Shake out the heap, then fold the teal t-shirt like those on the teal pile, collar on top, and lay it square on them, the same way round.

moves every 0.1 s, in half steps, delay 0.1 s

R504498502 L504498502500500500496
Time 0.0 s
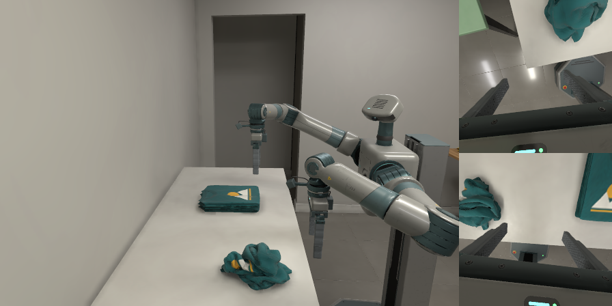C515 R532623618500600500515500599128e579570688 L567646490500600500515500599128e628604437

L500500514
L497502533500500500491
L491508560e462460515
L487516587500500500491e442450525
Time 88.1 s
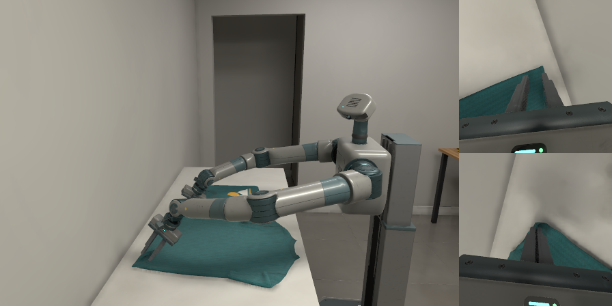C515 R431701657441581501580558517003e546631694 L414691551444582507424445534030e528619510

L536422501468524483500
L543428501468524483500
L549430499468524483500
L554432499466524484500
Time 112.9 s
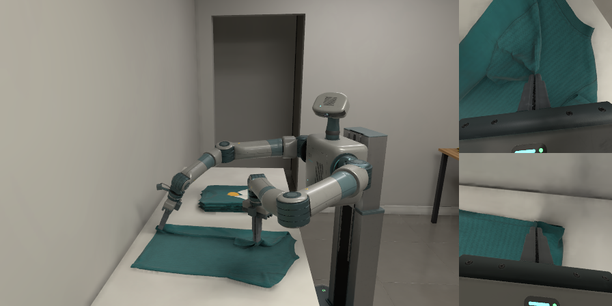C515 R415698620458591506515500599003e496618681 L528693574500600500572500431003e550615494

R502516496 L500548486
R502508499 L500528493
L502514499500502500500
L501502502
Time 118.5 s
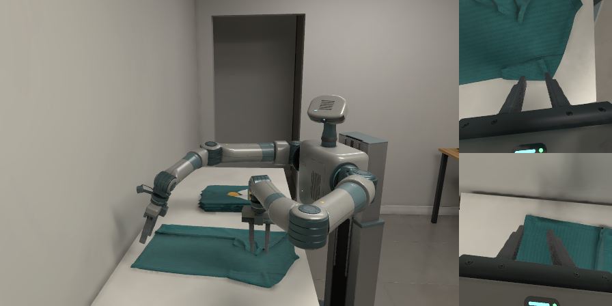C515 R411677558463593504515502599053e479606631 L527677531500600501598500481044e552606451

hold
hold
hold
hold
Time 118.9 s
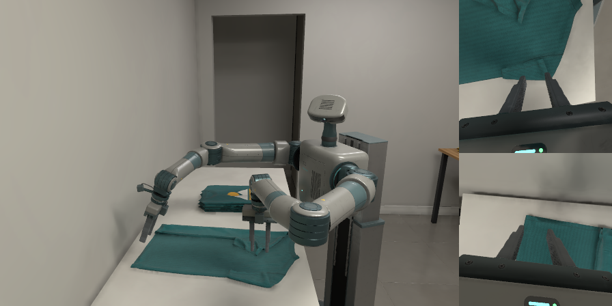C515 R412676559462593503515503599053e479606631 L527676532500600500598500481044e552606451

hold
hold
hold
L502498503
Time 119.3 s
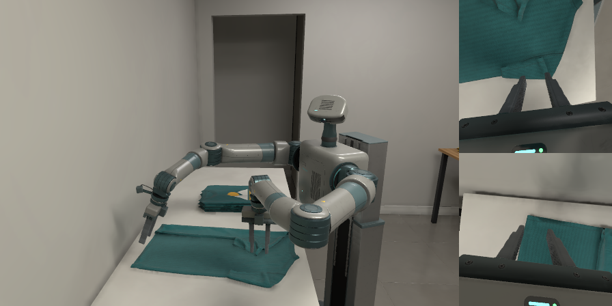C515 R411677558463593503514502599053e479606630 L527677531500600500598500482044e552606450

hold
hold
R500506496 L505508504500496500500
R498516489 L512516507500492500500
R495532482502500499500 L516532511500488500500
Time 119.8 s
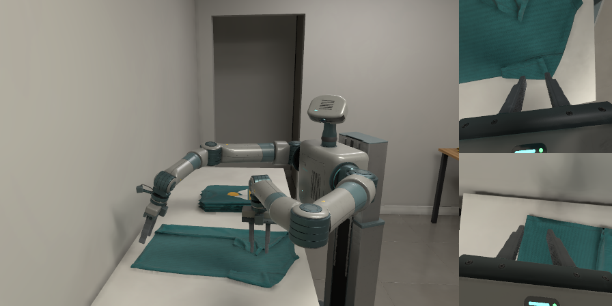C515 R411677558462593503515503599053e479606630 L527677531500600500598500482044e552606451

R492544477 L519542511500484500500
R491552475 L521550510500482500500
R488552477502502499500 L519552511500480500500
R486554483 L518554510500480500500
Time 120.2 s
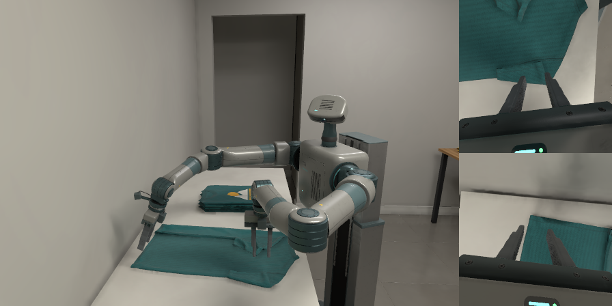C515 R410683554463593504515502599053e480611624 L529683532500600500599500490044e551611451

R487556487502502499500 L513554509500482500500
R487558494502500499500 L510556505500486500500
R486558500 L507556503
R483558504 L504556502
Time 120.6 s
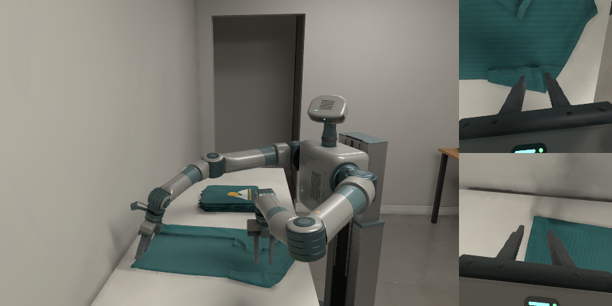C515 R407693552464593505516500599053e482617616 L532692533500600500600500500044e550618452

R483556506 L501554502
R486548504 L501546502
R489536505 L501536502
hold
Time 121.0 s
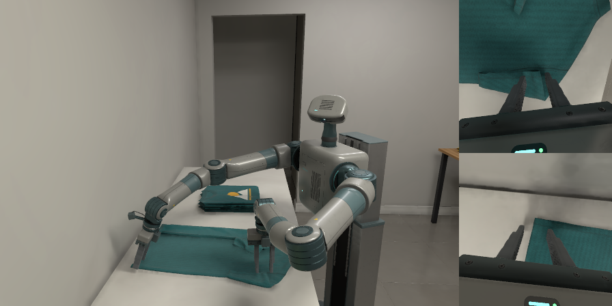C515 R404702552465593506515500599053e485624611 L532701533501600500600499502044e551624452

R499508503 L502510503
R502500503
hold
L501498502
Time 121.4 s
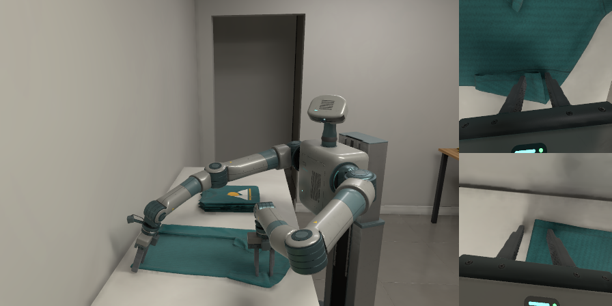C515 R403705552465593506515500599053e486626609 L532704534500600500600500502044e551626452

hold
R503498505500500500491 L501498502498500501494
R503500508
R504502509500500500484 L501500502500500500492
R503502512
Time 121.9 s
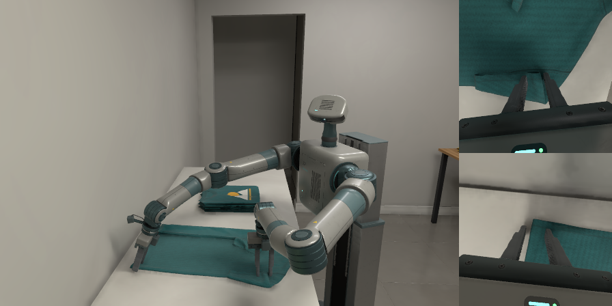C515 R403705552464593506515500599044e486626609 L532704534500600500600500502038e551626452

R506502513500500500490 L498500501500500500490
R504502514 L499498503500500500490
R506502513500500500490 L499498503500500500494
R504502514499500498490
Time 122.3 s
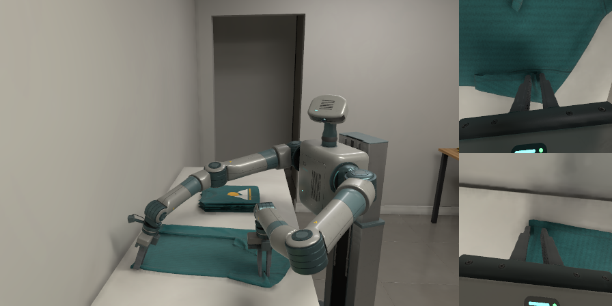C515 R403705554464593506515499599015e485625612 L532705533500600500600500502013e551626452

R504502514499500498494 L501498502500500500495
R504502514
R506502513500500500495 L499498503498500501495
R506502513
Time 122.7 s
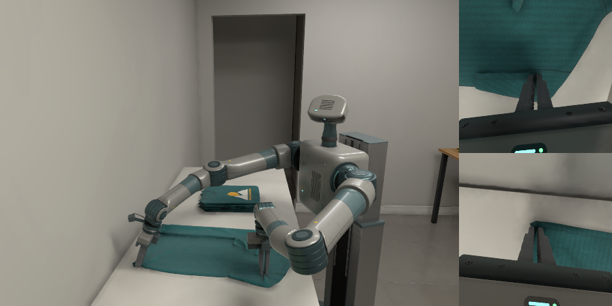C515 R403705555465593506515500599003e484625614 L532704533500600500600500502003e551626452

R506502513
hold
R503502508
hold
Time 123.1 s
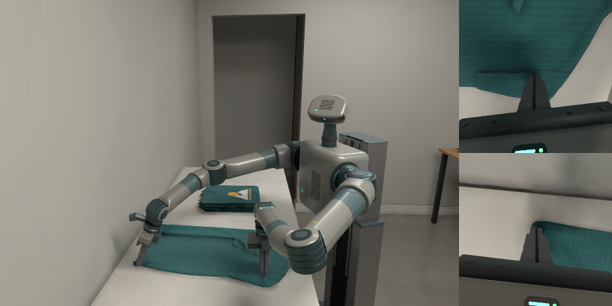C515 R404705556465593506515500599003e483625616 L532704534500600500600500502003e551626452

hold
hold
R502500503 L499486498500498500500
R502496503 L498470494
R502492503 L495450489500496500500
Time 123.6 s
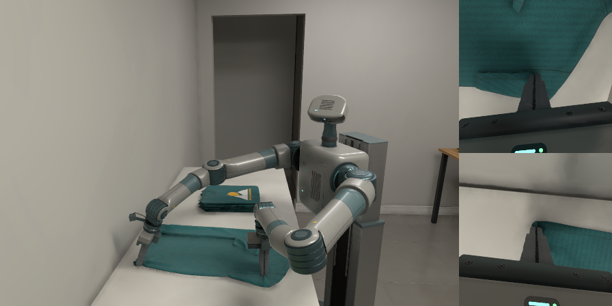C515 R404705557465593506515500599003e483625616 L532704533500600500600500502003e551626452

R503486505 L494436487e509450487
R505480504 L493426490500496500500
R505478504 L494422494500496500500
R503476505 L494420499500494500500
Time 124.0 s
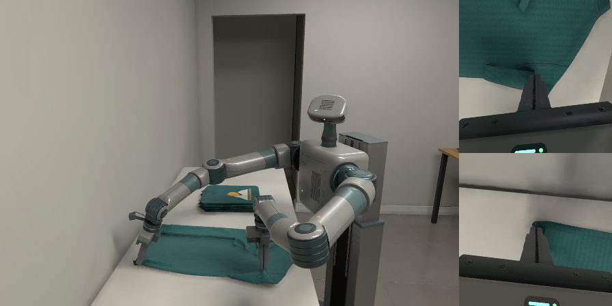C515 R404704557465593506515500599003e483624616 L530695531500600500600500504003e552619450

R503474508 L493420504500492500500
R503470512 L493418512499490498500
R505468516 L494418516499490498500
R507468522 L494420520499490498500
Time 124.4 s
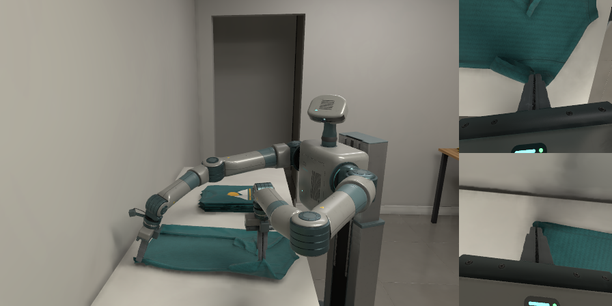C515 R404700557465593506515500599003e482621618 L529682531500600500600500508003e552611450

R506468525 L496424524500490500500
R506470527 L498430530500490500500
R505472530499500498500 L498436534500490500500
R507474533 L502442547500490500500e469452537
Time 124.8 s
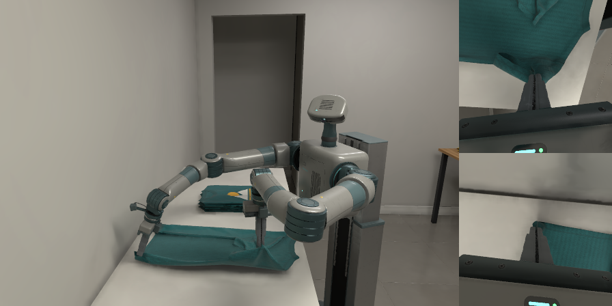C515 R404695561465593506515500599003e480618624 L528670535500600500599500513003e549602453

R509476540 L502446558500490500500
R508478542499500498500 L504450569500490500500
R508480545 L507458577500488500500
R508486542 L509470577500488500500
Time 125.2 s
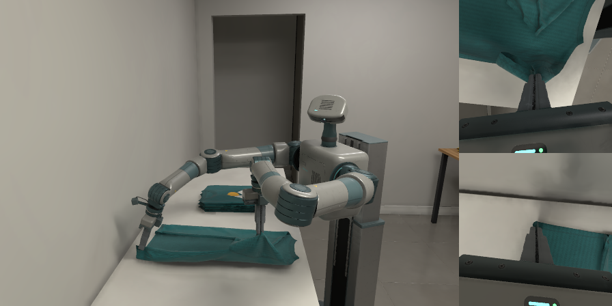C515 R405691567465594505515500599003e478614633 L528660544500600500598500520003e541592463

R508490538501500497500 L509482577500488500500
R508496535501500497500 L511494576500490500500
R508498531 L512504578502492499500
R507502529499500498500 L512512578502492499500
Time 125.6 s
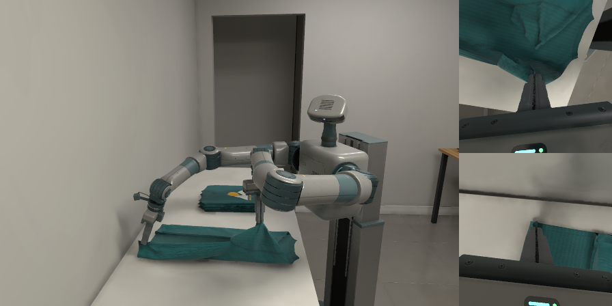C515 R406690573466594505515500599003e478613638 L529657555500600499597500525003e535589472

R506502527499500498500 L513516580502492499500
R506504527 L512520578500492500500
R506504525 L514522577500492500500
R507506522499500498500 L512526573501492502500
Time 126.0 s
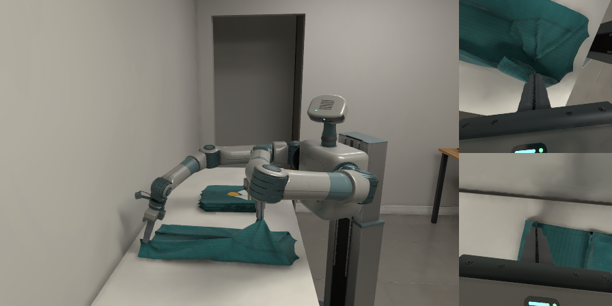C515 R407690577467594505515500599003e477613643 L531660568501600500596500530003e527589484

R505506523 L511528569501492502500
R504508521 L513534565501492502500
R506510520 L511540562
R506512517501500497500 L513548561500494500500
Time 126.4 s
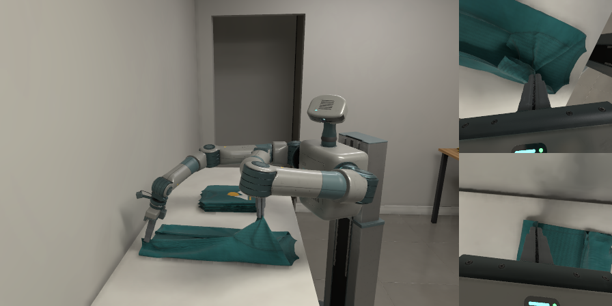C515 R407692581468595505515500599003e477614647 L532665579500600500594500534003e521590497

R506512520 L511554557502494499500
R506514517 L511560555502494499500
R505514516 L511560550501494502500e480538554
R506516513 L510562546501494502500e483538551
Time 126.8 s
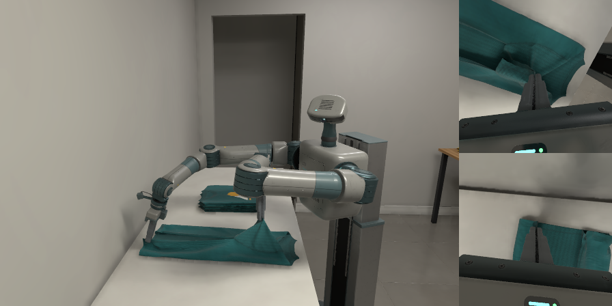C515 R408694584469595505515500599003e477615650 L534673589501600500593500537003e517596508

R503514512 L510562541501494502500
R503516512 L508564535
R504516509 L507566533500496500500
R504520509 L505568530500496500500
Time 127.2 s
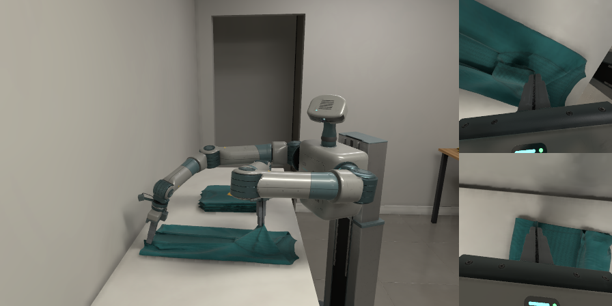C515 R408697586469595505515500599003e477616652 L535684596500600500592500540003e514602516

R505520508 L507570526500496500500
R504516507 L506560520501496502500
R505512504 L504548514
L504528507
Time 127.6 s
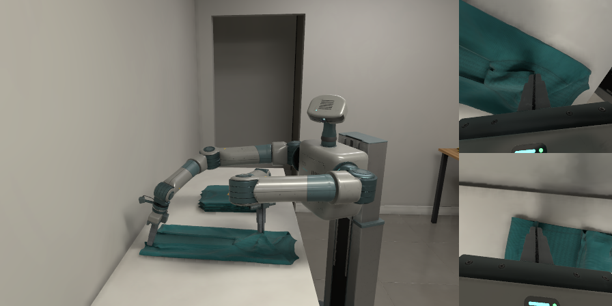C515 R409701588469595505515500599003e477618653 L536695601501600499591500542003e513610522

hold
R502498499
hold
hold
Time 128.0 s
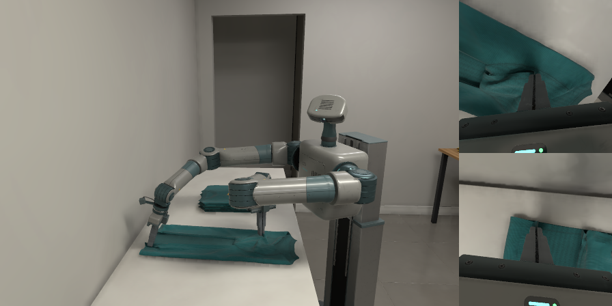C515 R409702588469595505515500599003e477619653 L536699602500600500591500542003e512613523

hold
hold
hold
R502496496 L502500496
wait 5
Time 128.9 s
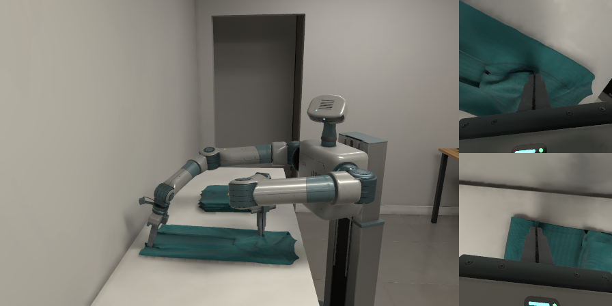C515 R409702588469595505515500599003e477619653 L536699602500600500591500542003e512613523

hold
R505498504500500500516 L502500499500498500514
R507498510500500500531 L502500499500498500527
R505498516 L502502499
R506494517 L502500499500500500500
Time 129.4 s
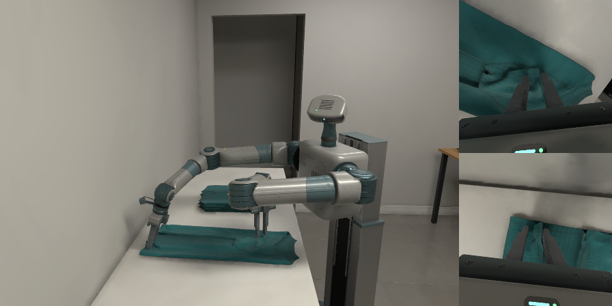C515 R409702589469595505515500599034e478618654 L536699602500600500590500543030e512613523

R507480515 L502486499
R509462511 L502468499
R514438510499504498500 L502442499
R520424513497508499500 L499424498500502500505
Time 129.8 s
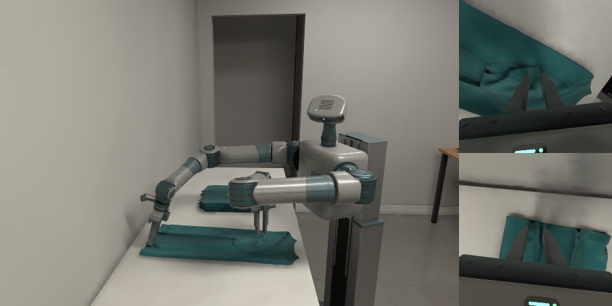C515 R410697591469595505516500599034e478616657 L536695602500600500590500543030e512611523

R524422523493520497500 L491414494500508500500
R528430529492530495500 L481414489500512500503
R529438538490538495500 L468420480500514500500
R531442544490540495500 L459426474500514500503
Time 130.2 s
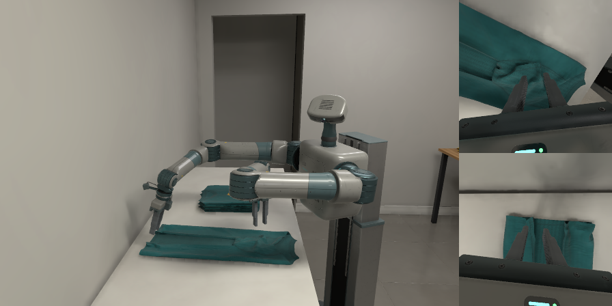C515 R413687595471596505527503596034e478611662 L534683601500600500592500539038e513604521

R531446549488540493500 L451432468500514500500
R532450553488540493500 L445438466500514500503
R532458553488540493500 L441444464500512500500
R528464551490542495500 L437448462500512500503
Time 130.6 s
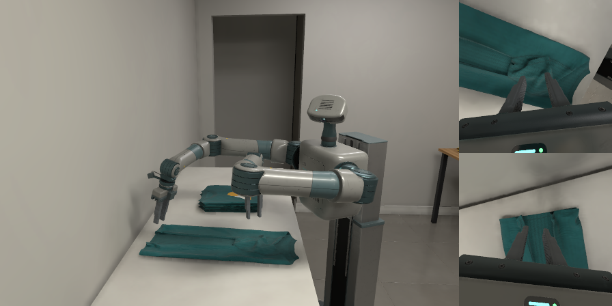C515 R418678604476597504550509586034e480606673 L524672595500600500595500531044e516596512

R524472549490542495500 L433452460500512500500
R521478544490542495503 L432456461500514500503
R518484539490542495500 L431462459498514501500
R516488535491542494500 L428466458499514503500e513486468
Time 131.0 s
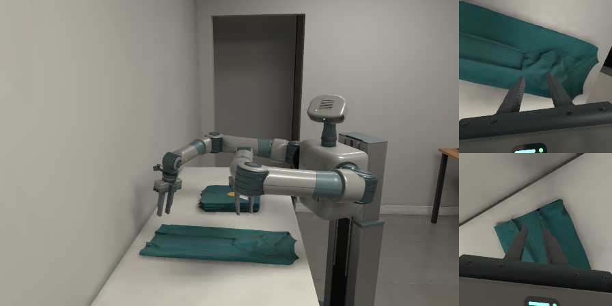C515 R421674611479598504567512573037e482605679 L514665590501600500597499524050e517594506

R514490533492542495500 L426472460499516503500
R514492533494542494504 L423476459500518504500
R515492531492542495500 L423482459500520504500
R513492532492542495500 L422484460500520507500
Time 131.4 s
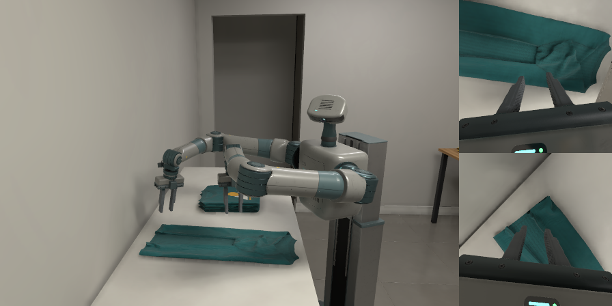C515 R423673616482598504583513555041e484605684 L502661584500600500599500515050e519592501

R512492530492542495500 L420484461500520507500
R511492528495542496504 L420486461500520507500
R512494526495542496500e505496511 L420486464499520506500
R511494524495542496500 L420488464499518506500
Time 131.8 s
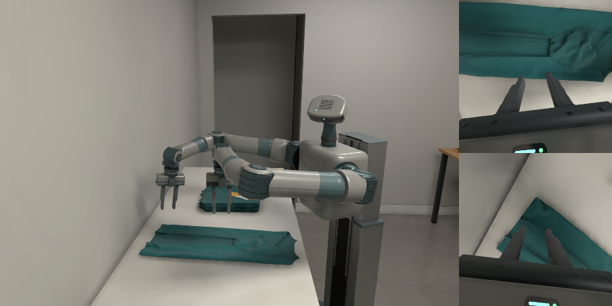C515 R425672622486599503594512533045e485605688 L489659578497600500600503504050e520593498

R511494524492542495500 L420490464500518507500
R510494522492542495504 L420492464500518507500e498504501
R507496522492542495500 L420494464500518507500e498502504
R507496519493540497500 L421494466499516506500
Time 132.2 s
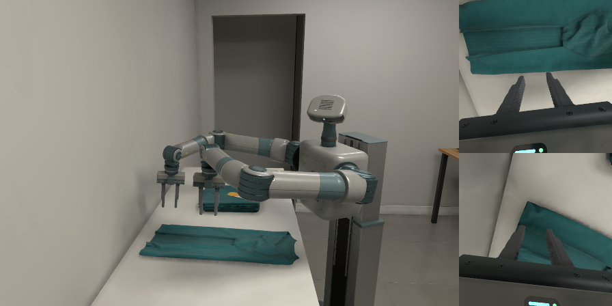C515 R426672626489599503599511509049e486604691 L475657572494600501600506493050e520594497

R505496516495534496500 L433494470500514504500
R505496511496526498500 L450496478500512504500
R503496505499516498500 L471496485
hold
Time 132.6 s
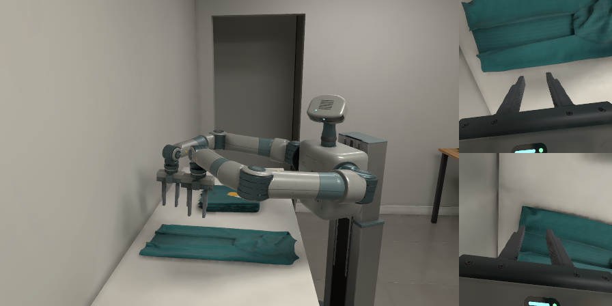C515 R427672628491600501599509490049e487605693 L464657567492600501599508485050e520594498

hold
L502498499
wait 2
R503498498
R504498495 L505498497 B501500498
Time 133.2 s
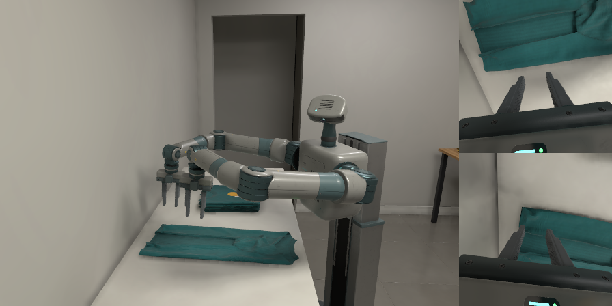C515 R427672628491600502599509488049e487605693 L463657567492600501598509485050e520595498

R505498490500498500500 L507498493500498500500 B502501496
R505498485 L510498489500496500500 B503502494
R504498481500496500500 L514500484 B503502492
R505496475500496500500 L517498482500496500500 B504502490
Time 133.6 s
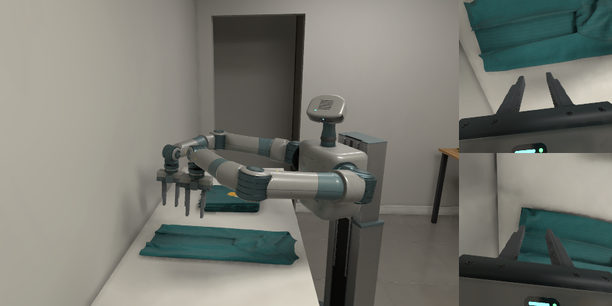C515 R427672629492600502599509488049e487605693 L462657567492600501598508485050e519595498

R506496472498494501500 L520498480500494500500 B505503488
R508498468498494501500 L521498477500492500500 B506504487
R508498464500492500500 L522498471500492500500 B507504485
R509498459500492500500 L525498469500492500500 B508504483
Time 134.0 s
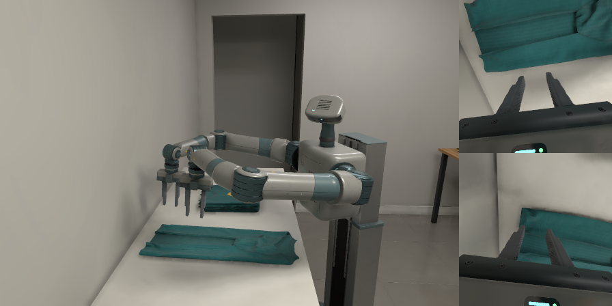C515 R427672629491600501599509487049e488605693 L463657568491600501598509484050e515595496

R510498456500490500500 L529498467500492500500 B509505481
R510498453500490500500 L530498466500490500500 B509505480
R511498450500490500500 L533498462500490500500 B509505479
R510496446500490500500 L533498459500488500500 B510505478
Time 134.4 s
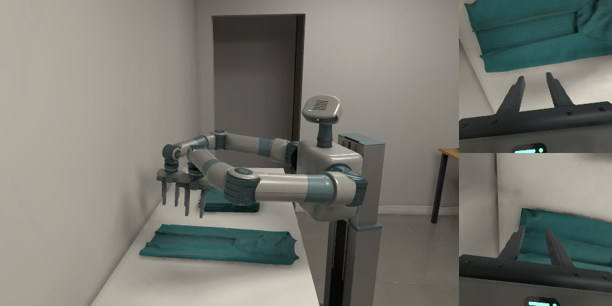C515 R427672630491600501599509487049e488605693 L462657568491600501598509484050e507595492

R512498445500488500500 L535498458500488500500e518496458 B510506477
R510498441500488500500 L537498457500488500500 B511506476
R511498440500488500500 L537498454500488500500 B511506475
R513496439500488500500 L538498456500488500500 B512506475
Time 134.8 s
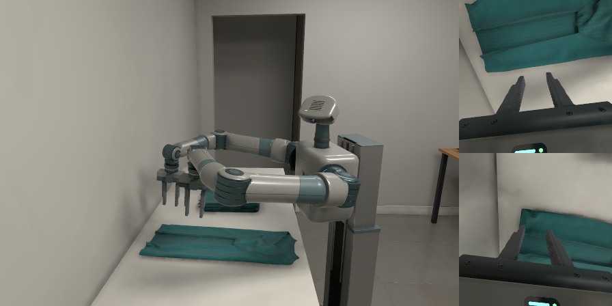C515 R427672630492600501599509487049e489605693 L462657568491600501598509484050e502594489

R512498437500486500500 L538498456499488498500 B511506475
R512498437500486500500 L539498453499488498500 B511506475
R512498437500486500500 L540498455499488498500 B511506474
R513498439500488500500 L539498453500488500500 B512506474
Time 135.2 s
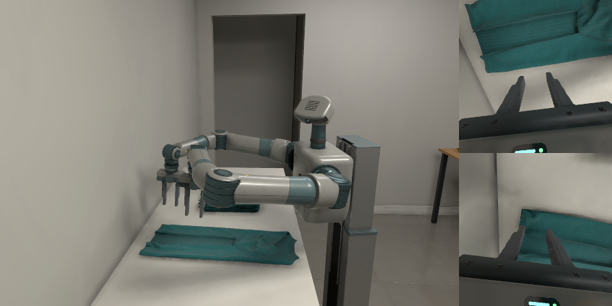C515 R427672630492600502599508487049e489605693 L462657568491600501598509483050e493593487

R510498439500488500500e480498458 L538498456500486500500 B512506475
R510498441500488500500e482494461 L536498456502486499500 B511506476
R510498441500488500500 L537498457502488499500 B510506476
R512496445498488501500 L536498460500488500500 B510506477
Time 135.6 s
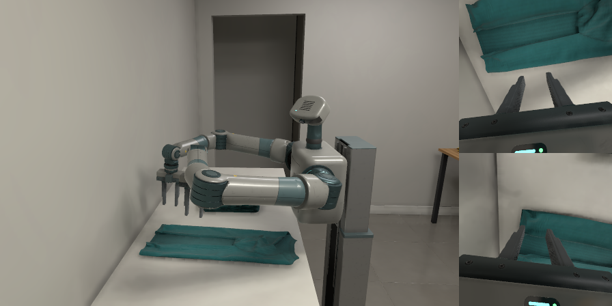C515 R426672630492600502599508487049e489604692 L462657569491600501598509484050e485593485

R512496445498488501500 L534498461500490500500 B510506478
R510498449500490500500 L531500463499490498500 B510505479
R509500451500490500500 L529500464499490498500 B509505480
R508498454500490500500 L529498467499490498500e513494472 B508504482
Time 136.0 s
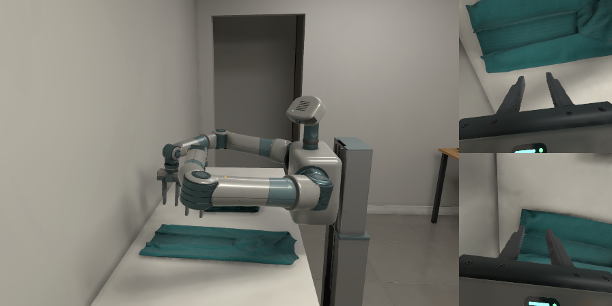C515 R427671630492600502599509487049e490603692 L462657569491600502598509483050e477593483

R508498461500492500500 L525498469500492500500 B507504484
R509496463500492500500 L525496472500492500500 B506504485
R508498468500494500500 L523498476500494500500 B506504487
R505498471500494500500 L520498480500494500500 B505503489
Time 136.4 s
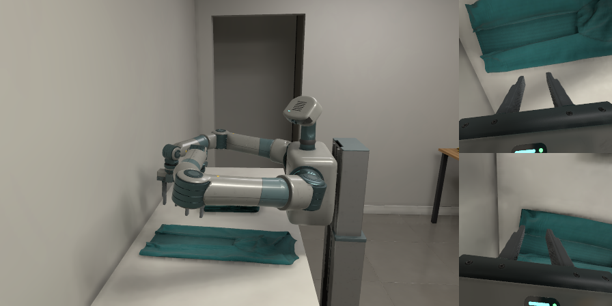C515 R427671630492600502599508487049e490603692 L462657568491600502598509484050e470592483

R504498476 L515498483 B504502491
R504498481500496500500 L513498487500496500500 B503502492
R506498487 L511498491 B503501494
L508498495
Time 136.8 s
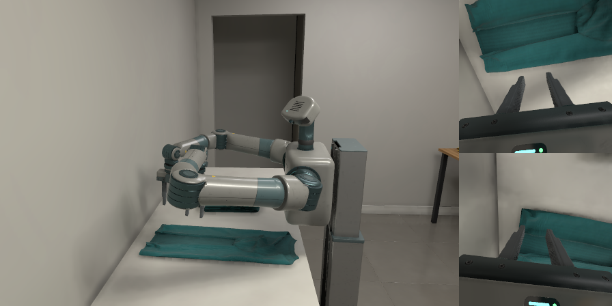C515 R427672630492600502599508487049e490603692 L462657568491600502598509484050e468592483

R502498496 L505500497500498500500
hold
hold
hold
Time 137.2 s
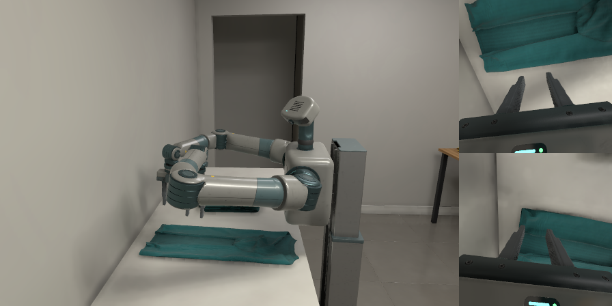C515 R427672629492600502599508487049e490604691 L463657568491600502598509484050e467592482

hold
R498502501 L486504504
R494508499499500498503 L468508509
R490514499498500497500 L443518518
R484520498498502494500 L424524523
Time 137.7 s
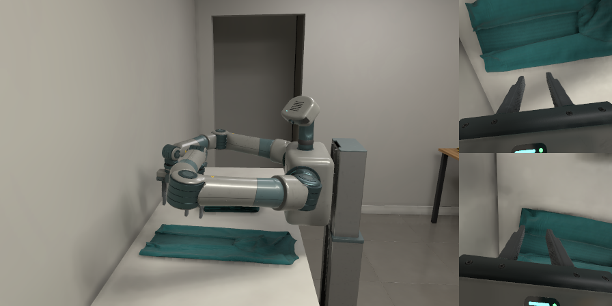C515 R426672629492600502599508487050e490604691 L461658568491600502598509485050e467593483

R482522498497502492500 L414530525
R482524498 L411534524
R482524498497500495500 L411538524
R483524496497500495500 L413540523e484524539
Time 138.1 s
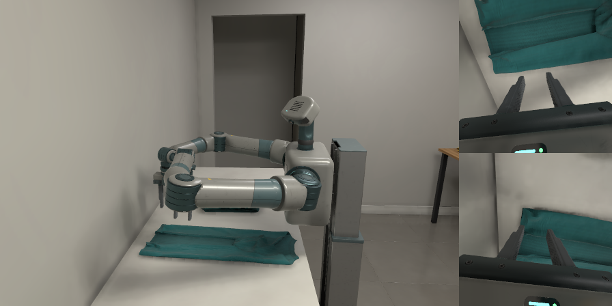C515 R423676629496600500599504486052e488606688 L448662572492600501598508485050e464597487

R482522498496502493500 L413542523e484528539
R482522498497502492503 L413542523e485526543
R481522500498502494500 L413546520500500500500
R482524498498500494500 L416548521501500497503
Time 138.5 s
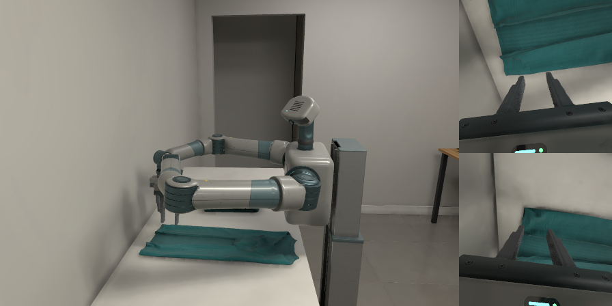C515 R420680629500600498599500486055e486609685 L433669576492600501598508484050e462601493

R482524498498500494500 L417550518502500492500
R482522498497500495500 L419554519501500487500
R482522498497502495500 L421558518501500483500
R483522499497502495500 L425558517501500480500
